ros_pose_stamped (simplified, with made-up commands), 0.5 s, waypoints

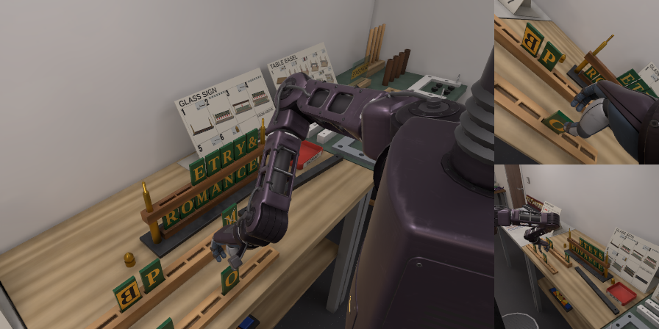R 381 -174 114, 1 1 -100, 94 -34 0, 28, tips 13 19 105, 20 60 105, 5 60 105, -8 34 55, -18 33 50. Base. Camera 142 265 729, 32 -75 -58, -92 -38 -1
pose: {position: {x: 0.3808, y: -0.1738, z: 0.1138}, orientation: {x: -0.819, y: -0.574, z: -0.004, w: 0.001}}
gripper: {position: 0.0282}
thumb: {thumb_x: 0.0129, thumb_y: 0.0189, thumb_z: 0.1047}
index: {index_x: 0.0203, index_y: 0.0596, index_z: 0.1051}
middle: {middle_x: 0.0054, middle_y: 0.0597, middle_z: 0.1049}
ring: {ring_x: -0.0084, ring_y: 0.0340, ring_z: 0.0554}
little: {little_x: -0.0177, little_y: 0.0329, little_z: 0.0499}
base: {forward: 0.0000, left: 0.0000, turn_left: 0.000}

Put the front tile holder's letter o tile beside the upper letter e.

pose: {position: {x: 0.3791, y: -0.1741, z: 0.1099}, orientation: {x: -0.819, y: -0.573, z: -0.001, w: 0.002}}
gripper: {position: 0.0264}
thumb: {thumb_x: 0.0130, thumb_y: 0.0219, thumb_z: 0.1047}
index: {index_x: 0.0203, index_y: 0.0577, index_z: 0.1051}
middle: {middle_x: 0.0054, middle_y: 0.0577, middle_z: 0.1049}
ring: {ring_x: -0.0085, ring_y: 0.0342, ring_z: 0.0546}
little: {little_x: -0.0182, little_y: 0.0329, little_z: 0.0494}
base: {forward: -0.0002, left: -0.0001, turn_left: 0.000}
